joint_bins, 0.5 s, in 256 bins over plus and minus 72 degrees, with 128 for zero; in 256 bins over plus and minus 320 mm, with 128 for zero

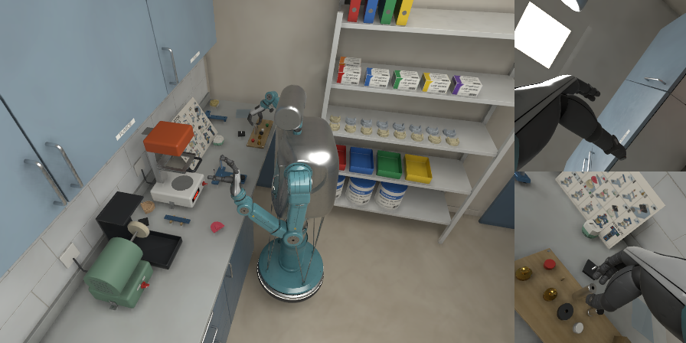R joints -21 39 65 101 68 -88 -35, 252 -618 1002, 0 0 -100, 100 0 0, 30, tips 15 24 125, 24 69 126, 6 70 125. L joints 0 6 0 138 0 25 0, 384 217 1345, 85 -6 52, 53 9 -84, 96, tips 15 12 123, 21 -106 124, 4 -106 125. Torso joints 387. Base. Camera 187 1136 2183, 2 -73 -68, -100 -2 -1

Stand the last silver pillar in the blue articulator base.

128 125 125 125 126 132 124 82 128 128 128 128 128 128 128 128 128 128 128 128 128 128 128 128 255 128 128 128 128 128 128 128 128 128 128 128 128 128
